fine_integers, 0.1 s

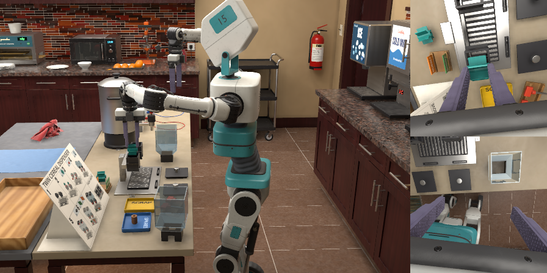R 349 -129 1226, 0 0 -100, 0 -100 0, 128. L 496 149 1017, 0 0 -100, -98 -20 0, 35. Base. Camera -143 2013 1713, 15 -93 -32, -99 -16 0
34924,-12942,122564,-31395,-15,-6,12800,49627,14862,101721,24314,-19875,34,3513,0,0,0

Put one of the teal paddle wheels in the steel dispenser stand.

34924,-12941,122560,-31396,-13,-4,12800,49712,14799,100721,24353,-19891,-42,3172,-8,4,0
